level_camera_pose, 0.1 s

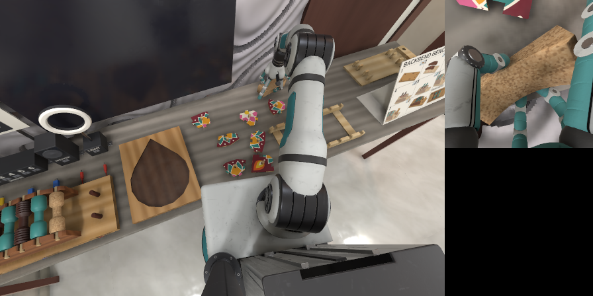R 259 814 759, -1 100 0, -54 0 84, 47, tips 0 -33 146, 104 -34 137, 16 27 145, -16 27 145, -106 -34 135. Base. Camera 844, 0 90 43, 100 0 0
R565703440499600500446500584047t500500500i500500500m500500500r500500500l500500500 B500500500

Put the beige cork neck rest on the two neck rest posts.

R563697439499600500446500584033t500526487i495502504m493480492r507480492l506502504
